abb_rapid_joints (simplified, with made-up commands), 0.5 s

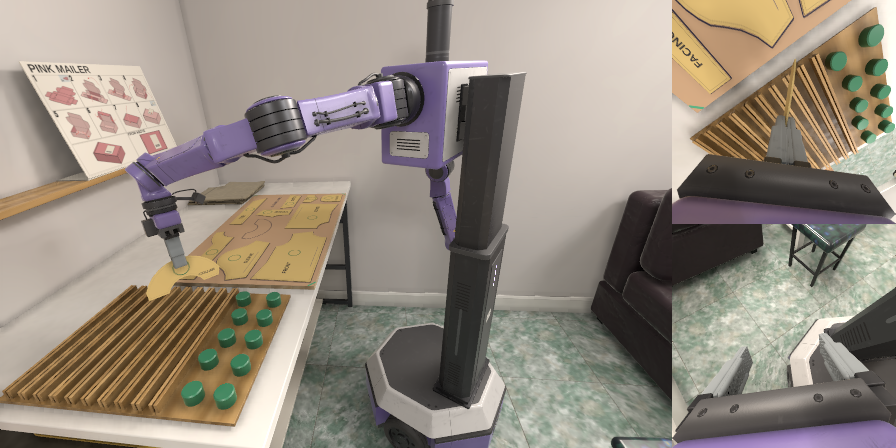R joints 17 6 -5 35 43 -32 -33, -79 -293 466, -65 14 -75, -1 98 19, 94. L joints 79 86 84 71 -60 -100 93, 386 657 921, -18 5 -98, -96 23 18, 1. Torso joints 815. Base. Camera -329 927 1286, 58 -70 -41, -79 -62 -7
T_ROB_R: MoveAbsJ [17.5,5.7,-5.2,34.9,42.7,-32.3,-33.1], v10, fine, tool0;
T_ROB_R: g_MoveTo 94.0;
T_ROB_L: MoveAbsJ [79.0,85.6,84.0,70.9,-60.0,-99.5,92.9], v10, fine, tool0;
T_ROB_L: g_MoveTo 1.1;
Set_torso [815.2];
Set_base [0.0,0.0,0.0];

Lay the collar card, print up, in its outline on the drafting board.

T_ROB_R: MoveAbsJ [17.5,5.7,-5.2,35.0,42.7,-32.3,-33.1], v10, fine, tool0;
T_ROB_L: MoveAbsJ [76.1,77.6,87.0,89.3,-72.2,-108.3,84.1], v200, fine, tool0;
T_ROB_L: g_MoveTo 0.4;
Set_base [-0.1,0.0,0.0];
